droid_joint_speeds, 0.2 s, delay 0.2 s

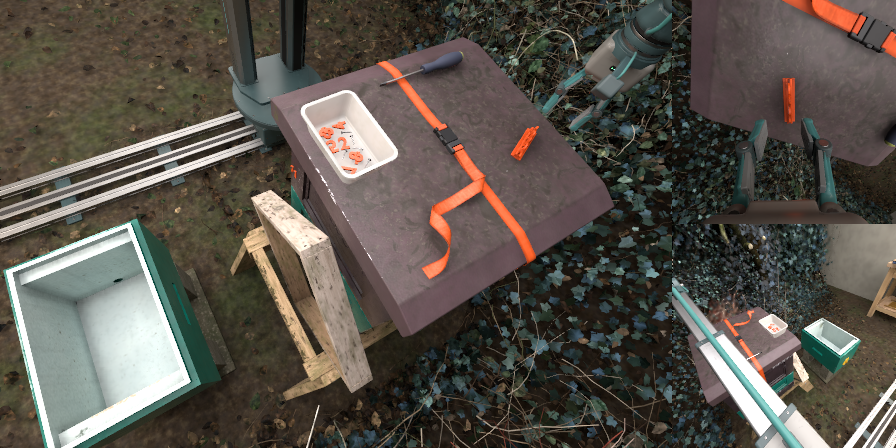R joints -8 101 251 237 0 -101 74, 972 121 1043, 0 0 -100, -92 -40 0, 44. Torso joints 593. Base. Camera 1109 -493 1454, -29 30 -91, 48 87 13

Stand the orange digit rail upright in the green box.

[0.01, -0.12, -0.019, -0.019, 0.00, 0.12, -0.01, 0.54, 0.000, 0.000, 0.000, 0.00]
